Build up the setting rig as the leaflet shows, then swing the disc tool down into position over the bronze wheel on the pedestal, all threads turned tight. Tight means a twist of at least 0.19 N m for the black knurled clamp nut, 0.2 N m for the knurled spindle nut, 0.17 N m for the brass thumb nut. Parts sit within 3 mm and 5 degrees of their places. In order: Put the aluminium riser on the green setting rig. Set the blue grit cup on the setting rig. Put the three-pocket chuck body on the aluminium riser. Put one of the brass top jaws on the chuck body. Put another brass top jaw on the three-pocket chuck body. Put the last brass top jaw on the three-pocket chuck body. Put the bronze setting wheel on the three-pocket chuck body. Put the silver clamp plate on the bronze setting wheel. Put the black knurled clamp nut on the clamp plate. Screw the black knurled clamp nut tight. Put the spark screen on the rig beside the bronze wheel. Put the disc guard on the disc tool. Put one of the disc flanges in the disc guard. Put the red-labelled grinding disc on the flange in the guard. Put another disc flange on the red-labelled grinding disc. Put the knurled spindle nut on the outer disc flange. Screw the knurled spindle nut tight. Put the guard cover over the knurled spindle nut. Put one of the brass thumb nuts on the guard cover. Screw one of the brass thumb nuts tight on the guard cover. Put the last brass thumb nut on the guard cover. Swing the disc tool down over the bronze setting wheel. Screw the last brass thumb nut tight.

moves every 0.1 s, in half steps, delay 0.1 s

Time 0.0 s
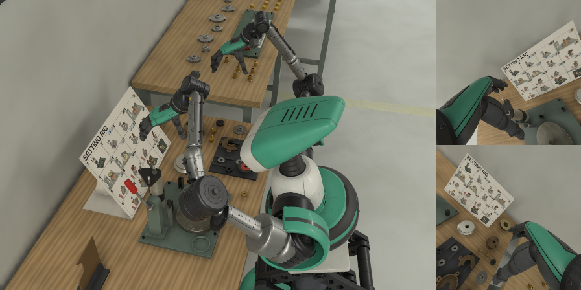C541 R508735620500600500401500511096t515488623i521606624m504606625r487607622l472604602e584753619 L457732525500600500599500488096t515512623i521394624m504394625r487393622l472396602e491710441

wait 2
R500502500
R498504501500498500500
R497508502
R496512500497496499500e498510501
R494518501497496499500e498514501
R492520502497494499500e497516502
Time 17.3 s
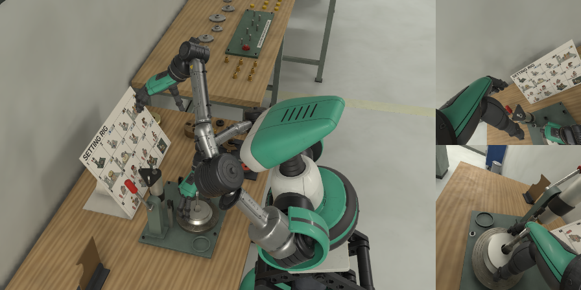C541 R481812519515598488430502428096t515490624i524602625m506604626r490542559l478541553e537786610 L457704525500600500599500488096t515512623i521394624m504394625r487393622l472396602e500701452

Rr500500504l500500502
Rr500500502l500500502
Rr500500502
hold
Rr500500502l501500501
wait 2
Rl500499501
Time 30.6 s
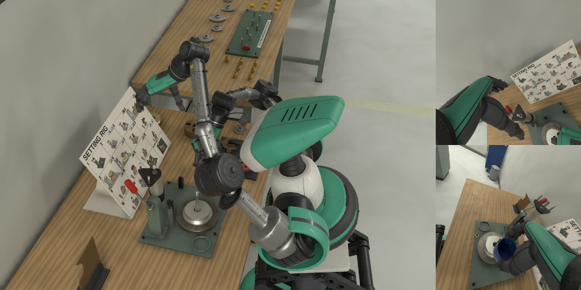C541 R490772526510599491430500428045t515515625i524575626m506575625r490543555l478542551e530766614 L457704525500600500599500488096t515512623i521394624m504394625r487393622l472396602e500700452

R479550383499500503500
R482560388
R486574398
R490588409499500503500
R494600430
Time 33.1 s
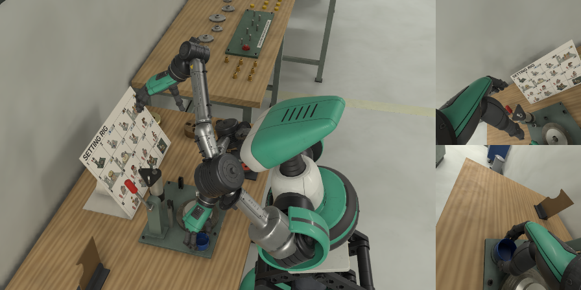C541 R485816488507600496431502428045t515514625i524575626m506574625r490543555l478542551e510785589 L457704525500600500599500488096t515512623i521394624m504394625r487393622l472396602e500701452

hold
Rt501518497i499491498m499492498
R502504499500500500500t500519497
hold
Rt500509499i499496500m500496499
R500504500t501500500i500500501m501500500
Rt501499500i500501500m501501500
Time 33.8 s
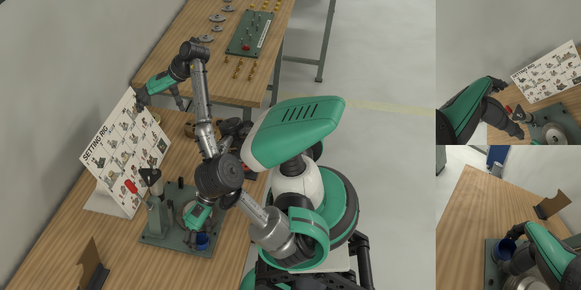C541 R485816489507599492431499428045t516514624i524575626m506575625r490543555l478542551e513786592 L458704525500600500599500488096t515512623i521394624m504394625r487393622l472396602e500701452

Rt500498500i500501500m500502500
Rt500498500i500502500m500502500
Rt500497500i500503500m500503500
Rt500493500i500509500m500509500r500499504l500499503
Rt499496500
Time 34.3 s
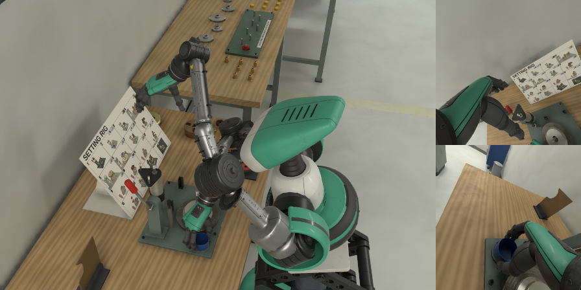C541 R485817489507599492431499428053t516511625i524579626m506578625r490543556l478542551e513786592 L457704525500600500599500488096t515512623i521394624m504394625r487393622l472396602e500701452

Rt499499500i500505500r500498507l501498506
Rt499501500r500499504l500499503
R500494500l500500503
R500486500r500500502l500500502
R500476500r500500502
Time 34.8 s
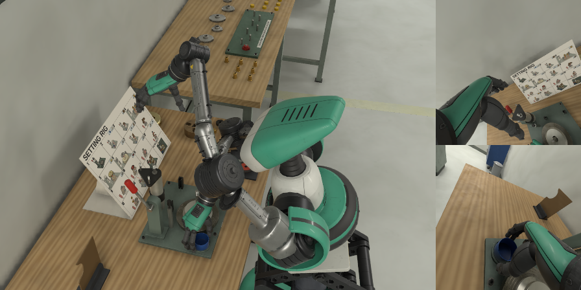C541 R485816489507599492431499428062t515508625i524585626m506585625r490541563l478540557e513786592 L457704525500600500599500488096t515512623i521394624m504394625r487393622l472396602e500701452

R502468499r500500502
R502470499r500500502l501500501
R500482500
hold
Rr500500501l500499501
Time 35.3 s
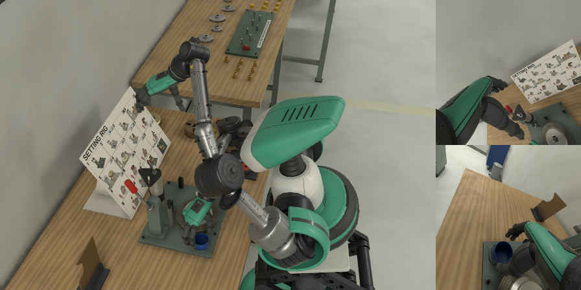C541 R485810489507599492431499428062t515508625i524585626m506585625r490540566l479540559e511784592 L457704525500600500599500488096t515512623i521394624m504394625r487393622l472396602e500701452

hold
R500494500
R500462500
R500426500e475464493
R500400500e466452489
R500394500e465450483
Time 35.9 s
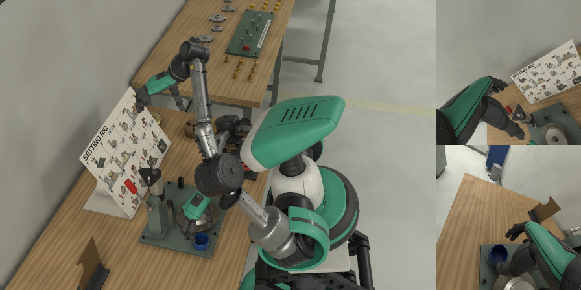C541 R485801489507599492430499428062t515508625i524585626m506585625r490540566l478539560e509781591 L457704525500600500599500488096t515512623i521394624m504394625r487393622l472396602e500701452

R502406499e470456483
R500426500
R500458500
hold
hold
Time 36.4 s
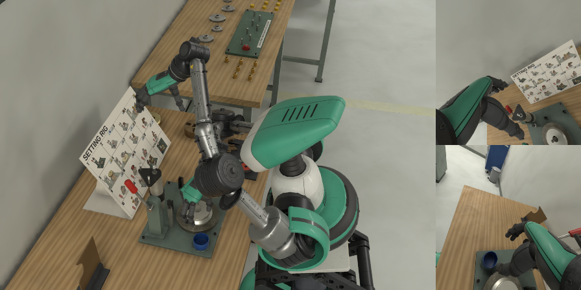C541 R485782488507599492430499428062t515508625i524585626m506585625r490540566l478539560e503771587 L458704525500600500599500488096t515512623i521394624m504394625r487393622l472396602e500701452

hold
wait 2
B498495494
B494487484
B490477473
B486468463
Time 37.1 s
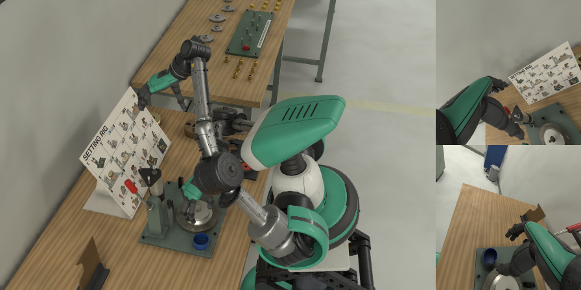C541 R486783493507599492428500430062t515508625i524585626m506585625r490540566l478539560e505771591 L459704530501600501599499486096t515512623i521394624m504394625r487393622l472396602e501701455

B482461454
B479456448
B477453444
B476451442
B477453443
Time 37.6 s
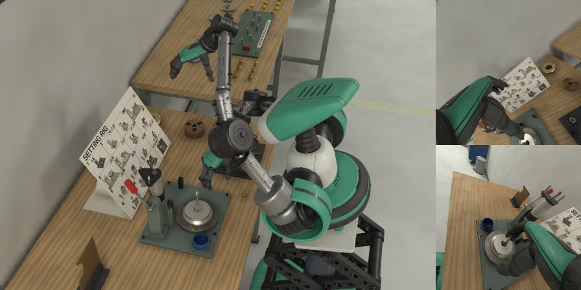C541 R501783529505599491418499443062t515508625i524585626m506585625r490540566l478539560e534771619 L482704570501600500595499469096t515512623i521394624m504394625r487393622l472396602e508701486

B479456447
B482461453
B485467462
B489476472
B494486483
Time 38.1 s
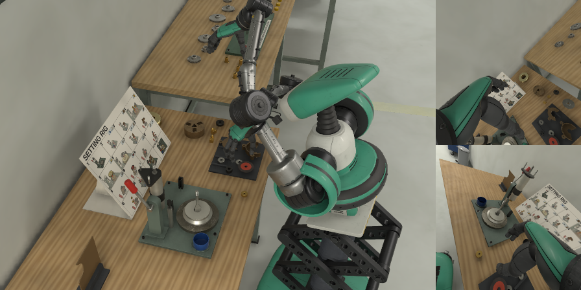C541 R521782559503599489409499458062t515508625i524585626m506585625r490540566l478539560e571771644 L509704603500600500589500454096t515512623i521394624m504394625r487393622l472396602e521701517

R497500495
hold
hold
hold
hold
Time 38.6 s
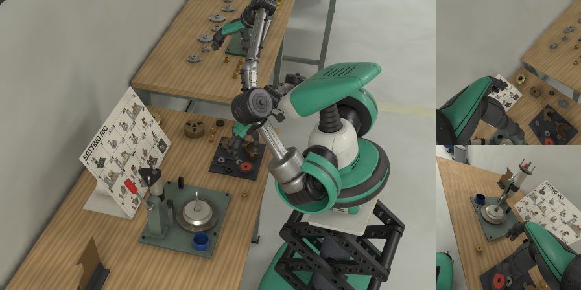C541 R523783562504599490409499460062t515508625i524585626m506585625r490540566l478539560e577771647 L511704606501600500588500452096t515512623i521394624m504394625r487393622l472396602e524701522

hold
hold
hold
hold
Li498500500m500512501r500507501l500501501
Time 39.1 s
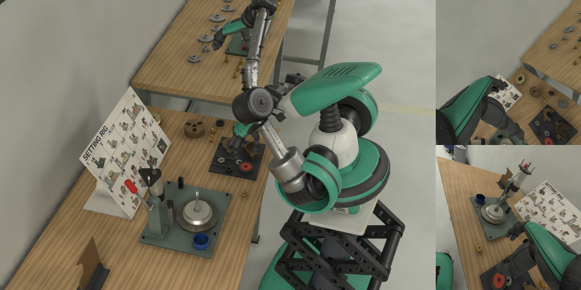C541 R523783562504599490409499460062t515508625i524585626m506585625r490540566l478539560e577771647 L512704606501600500588500452096t515512623i521394624m504394625r487393622l472396602e524701522

Li496500500m500543488r500533498l502518507
Li495500500m501558464r502561474l505549500
Lm502544455r502555453l507562474
Li498500500m502520466r504530452l505543454
Lm501505485r502505472
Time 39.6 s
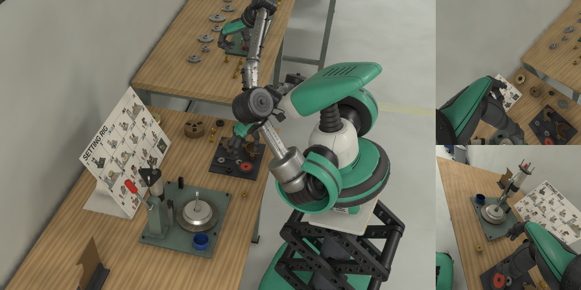C541 R523783562503599490409499460062t515508625i524585626m506585625r490540566l478539560e577771647 L512704606501600500588500452072t515512623i516396624m506455582r490459579l478461581e524701522

Lm500502493r500501491l501500480
Lm500500495r500500495
Ri500501500m500499500 Ll501500496
Rt500496500i498505500m499490498 Lr500500498l500500498
Rt500489500i495513500m499470482 Lr500500499
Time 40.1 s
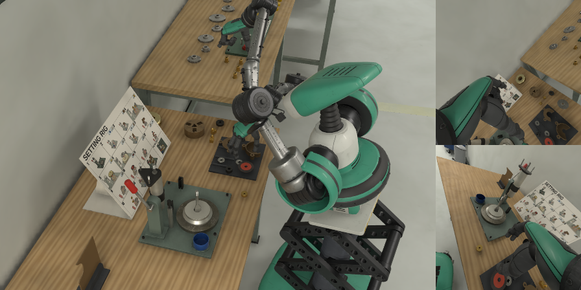C541 R523783562503599490409499460062t515508625i524586626m506585625r490540566l478539560e577771647 L512704606500600500588500452072t515512623i515394624m506456575r490460567l479461560e524701522

Rt500483499i494515499m500463464 Lr500500499
Rt500484498i494514497m501473458
Ri496508498m501487472
hold
Ri499501500m500498493
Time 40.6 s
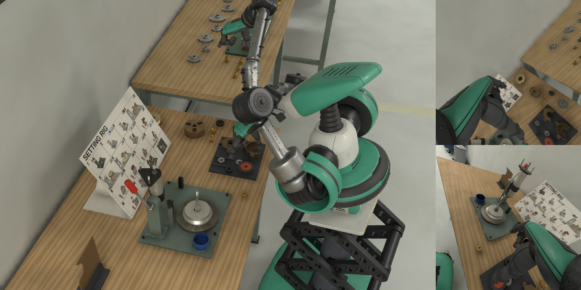C541 R523783562503599490409499460071t515489623i516606624m506543580r490540566l478539560e577771647 L512704606501600500588500452072t515512623i515394624m506456574r490460566l479461559e524701522

Rm500500495
hold
hold
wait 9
R500496537492520498500 L483528507509502495500
R498496577483540494500 L465562515516504491500
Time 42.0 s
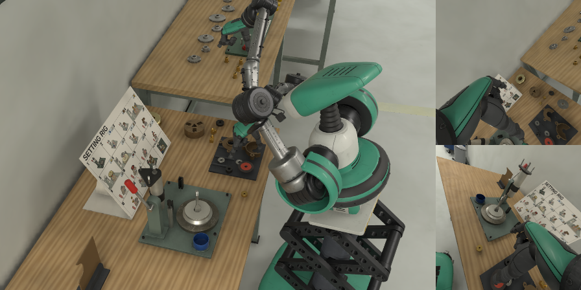C541 R523782562503599489408499460071t515488623i515606624m506543575r490540566l478539560e579771648 L512704606501600500588500452072t515512623i515394624m506456574r490460566l479461559e522701522

R485506612477552492500 L447596523519506489500
R471518627476552495500 L443612525521506488500e423564461
R459526634477550497500 L441624526520506486500e429570460
R450528630478546498500 L443626525518506487500
R440530626482544501500 L445626524516506488500
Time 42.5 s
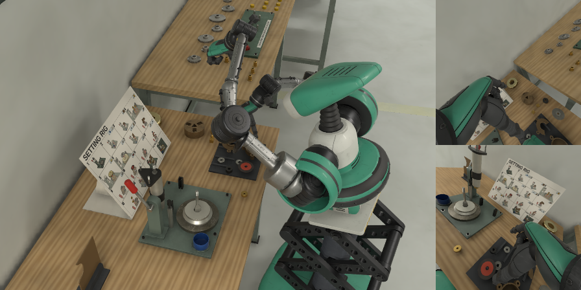C541 R517786591499595469400499503071t515488623i515606624m506543575r490540566l478539560e603775657 L499731613511598517585500448072t515512623i515394624m506456574r490460566l479461559e504718513

R434532623483542503500e538504506 L445626524517504490500
R429532618484540504500 L443626525517504490500
R425534614484538504500 L445626524516504488500e469578478
R420536610485536506500 L445626524516506488500e477574483
R417538605486536508500 L445626524517504490500
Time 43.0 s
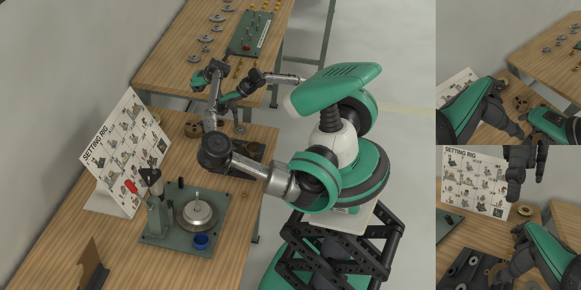C541 R499794621484589458407500537071t515488623i515606624m506543575r490540566l478539560e607778657 L485763620521593529583499444072t515512623i515394624m506456574r490460566l479461559e495738507

R420540594486534508500 L445626524517504490500
R427544583489532509500 L446626526516504488500
R442546563492526507500 L448620525515504489500e499574507
R457546543496518505500 L453610522515504489500e504566511
R476530518498510504500 L462590517514504492500e507556512
